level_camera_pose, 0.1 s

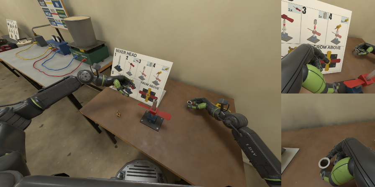R 319 489 367, -72 58 39, 48 1 88, 13, tips 15 28 124, 16 67 125, 6 44 71, -10 40 63, -21 39 57. L -56 365 364, 72 58 -39, -48 0 -88, 34, tips 15 -13 124, 15 -80 126, 6 -44 74, -10 -40 66, -21 -39 59. Base. Camera 527, 0 73 68, 100 0 0
R580622342428558539548501588013t500500500i500500500m500500500r500500500l500500500 L486591341572558461452500412034t500500500i500500500m500500500r500500500l500500500 B500500500

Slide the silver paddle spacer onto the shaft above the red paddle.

R578615341426557535543501590000t501510498i501491498m500500497r500500498l501500497 Lt500501500m500500499
